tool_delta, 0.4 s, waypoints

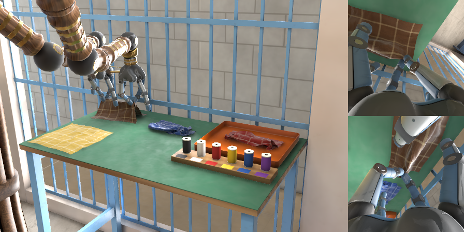R -196 548 1787, 3 100 6, 80 -7 60, 0, tips 0 -22 175, 116 0 177, 0 -4 172, -115 0 177. L -354 554 1879, 4 100 6, -80 7 -60, 0, tips 0 4 181, 116 0 177, 0 -14 183, -116 0 177. Base. Camera 618, -1 33 94, 100 2 0

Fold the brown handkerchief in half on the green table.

R502508481492503500500t500516490i501500499m500478482r499500500 L498491476508497500501t500469481i501500500m500545465r499500500 B500500500
